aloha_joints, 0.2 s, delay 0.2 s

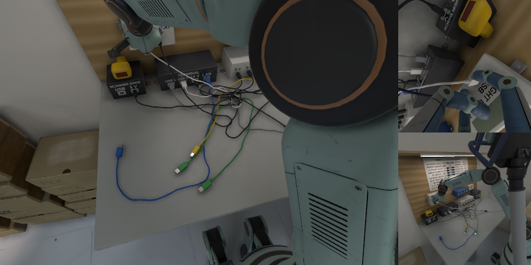R joints -25 16 82 -33 39 43, 622 206 1031, 64 0 -77, 77 -1 64, 36, tips 0 28 102, 21 12 146, -22 12 147. Torso joints 133. Base. Head -15 56. Camera 55 192 1371, 54 -14 -83, -26 -97 0
[-0.442, 0.271, 1.432, -0.569, 0.677, 0.756, 0.25, 0.000, 0.028, 0.102, 0.021, 0.012, 0.146, -0.022, 0.012, 0.147, 0.133, 0.000, 0.000, 0.000, -0.259, 0.976]

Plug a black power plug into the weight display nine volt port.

[-0.454, 0.232, 1.556, -0.774, 0.558, 0.961, 0.25, 0.000, 0.028, 0.102, 0.022, 0.012, 0.146, -0.022, 0.011, 0.147, 0.133, 0.000, 0.000, 0.000, -0.259, 0.976]
